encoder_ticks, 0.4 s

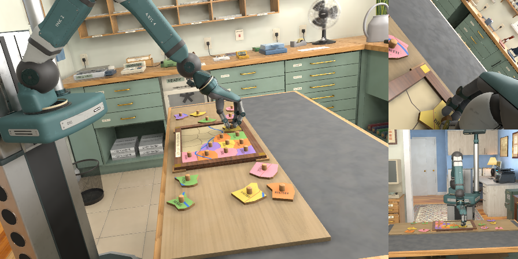R joints -22 37 112 -6 -8, 578 220 42, 4 -8 -100, 88 48 0, 5, tips 15 38 124, 24 57 125, 6 57 125. Torso joints 660. Camera 814 -698 377, -35 87 -34, 94 33 -12
1798,2465,3319,1984,1954,5,15,38,124,24,57,125,6,57,125,660

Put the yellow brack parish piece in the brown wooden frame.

1802,2471,3313,1984,1955,2,16,39,123,24,56,124,6,57,124,660
